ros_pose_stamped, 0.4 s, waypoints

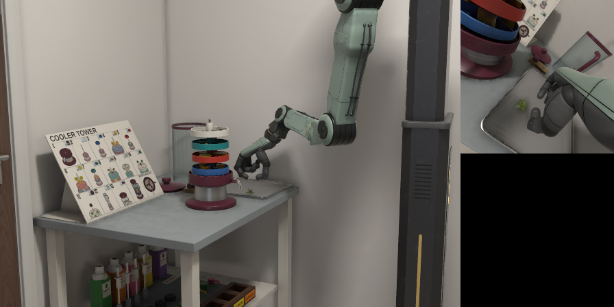R 502 -317 50, 0 1 -100, 100 -5 0, 14, tips 22 32 129, 23 80 131, 8 52 89, -13 48 80. Camera -238 1842 548, 35 -92 -17, -93 -36 -1
pose: {position: {x: 0.5020, y: -0.3170, z: 0.0497}, orientation: {x: -0.725, y: -0.689, z: -0.003, w: 0.003}}
gripper: {position: 0.0143}
thumb: {thumb_x: 0.0222, thumb_y: 0.0324, thumb_z: 0.1288}
index: {index_x: 0.0230, index_y: 0.0797, index_z: 0.1308}
middle: {middle_x: 0.0081, middle_y: 0.0519, middle_z: 0.0894}
ring: {ring_x: -0.0134, ring_y: 0.0485, ring_z: 0.0796}

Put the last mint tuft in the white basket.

pose: {position: {x: 0.5014, y: -0.3177, z: 0.0475}, orientation: {x: -0.725, y: -0.689, z: -0.001, w: 0.001}}
thumb: {thumb_x: 0.0222, thumb_y: 0.0323, thumb_z: 0.1289}
index: {index_x: 0.0229, index_y: 0.0796, index_z: 0.1308}
middle: {middle_x: 0.0081, middle_y: 0.0520, middle_z: 0.0895}
ring: {ring_x: -0.0134, ring_y: 0.0488, ring_z: 0.0794}
